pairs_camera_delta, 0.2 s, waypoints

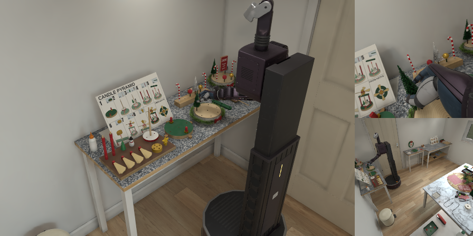R 119 -111 1995, -86 50 11, -21 -53 82, 14, tips 12 20 104, 13 56 105, 5 38 53, -9 36 47, -19 35 43. Base. Camera 1949, -1 -82 -57

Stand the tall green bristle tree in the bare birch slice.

position x=+0 y=+5 z=+3 rotation rx=+0.0 ry=+0.0 rz=+0.0 grip=-14 thumb thumb_x=+1 thumb_y=+10 thumb_z=-2 index index_x=+1 index_y=-9 index_z=-3 middle middle_x=+0 middle_y=+0 middle_z=+1 ring ring_x=+0 ring_y=+0 ring_z=+0 little little_x=+0 little_y=+0 little_z=+0 | base forward=+0 left=+0 turn_left=+0.0
